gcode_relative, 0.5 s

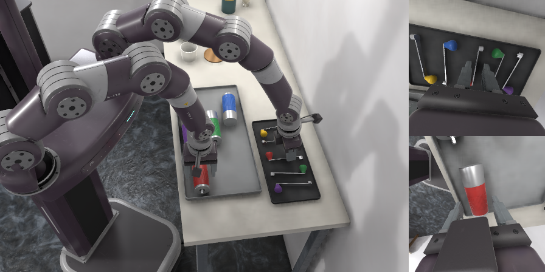R 324 135 61, 0 0 -100, 86 52 0, 68. L 546 335 47, 15 10 -98, 54 -84 0, 26. Base. Camera 627 -462 1092, -27 56 -79, 90 44 0

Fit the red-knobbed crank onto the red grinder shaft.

T1 G91 G1 X0.3 Y1.2 Z-32.2
T2 G91 G1 X-0.1 Y2.2 Z-23.1
